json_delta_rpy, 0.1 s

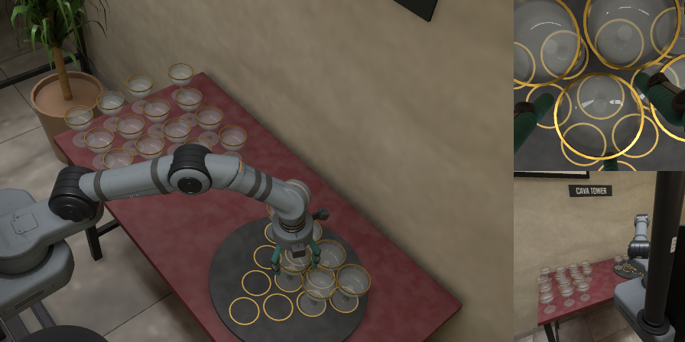R 626 -353 122, 18 -1 -98, 50 -86 10, 99. Base. Camera -74 -862 1416, 48 46 -75, 76 -65 8

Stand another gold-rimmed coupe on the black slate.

{"arm": {"position": {"x": -0.7, "y": 0.0, "z": 3.2}, "grip": 0.78}}
